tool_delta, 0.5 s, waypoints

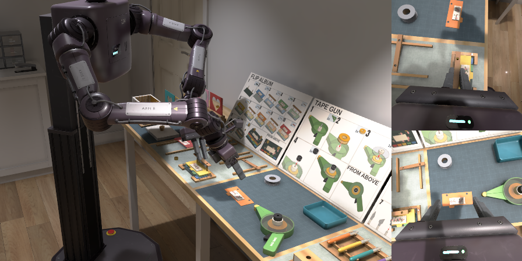R 131 664 1288, 46 86 21, 40 0 -92, 78. L 26 711 1487, 25 85 -47, -89 1 -46, 13. Camera 771, 0 38 93, 100 0 0

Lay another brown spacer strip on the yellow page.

R500500500 L491500516500500500497
